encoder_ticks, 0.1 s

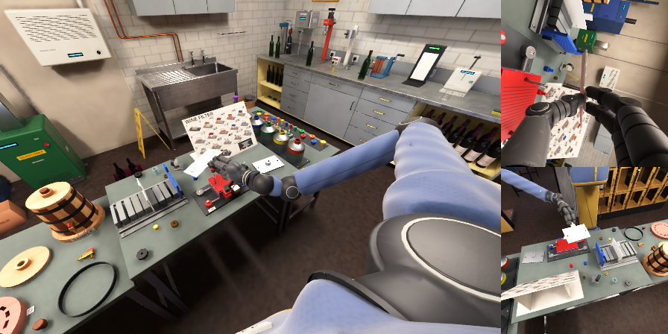R joints 70 68 -111 134 36 -40 47, 722 -207 246, 91 36 -22, 12 26 96, 0, tips 0 -10 175, 15 10 177, -15 9 178. Torso joints 795. Base. Camera 127 -50 777, 65 -36 -67, -49 -87 0
2845,2817,786,3578,2459,1598,2579,0,0,-10,175,15,10,177,-15,9,178,795,0,0,2048

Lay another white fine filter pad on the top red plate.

2750,2804,779,3563,2682,1663,2473,0,0,17,159,15,-13,165,-15,-14,165,795,0,0,2048
